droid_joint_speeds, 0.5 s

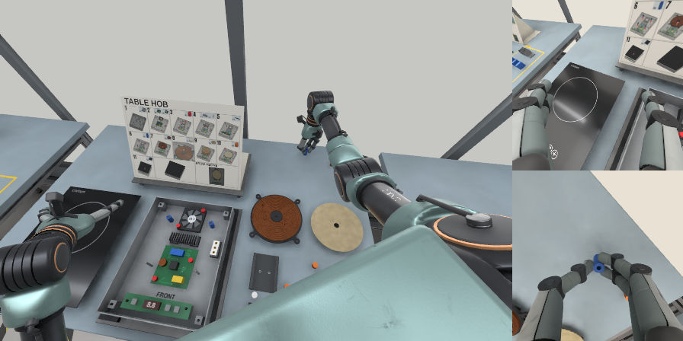R joints 42 24 53 18 -97 61, 598 -454 912, 0 0 -100, 25 -97 0, 5, tips 0 -13 145, 12 8 147, -12 10 147. L joints -6 15 139 0 -80 91, 509 293 1067, 80 13 -59, -2 -97 -24, 126, tips 0 75 145, 12 -74 147, -12 -74 147. Torso joints 782. Base. Head -22 52. Camera 124 -29 1537, 57 -23 -79, -37 -93 0

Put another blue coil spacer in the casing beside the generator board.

[0.06, 0.05, 0.25, 0.04, -0.30, 0.05, 1.00, 0.000, 0.000, 0.000, 0.000, 0.000, 0.000, 0.000, 0.000, 0.000, 0.00, 0.00, 0.00, 0.00, 0.00, 0.00, 0.00, 0.000, 0.000, 0.000, 0.000, 0.000, 0.000, 0.000, 0.000, 0.000, 0.000, 0.000, 0.000, 0.000, 0.00, 0.00]
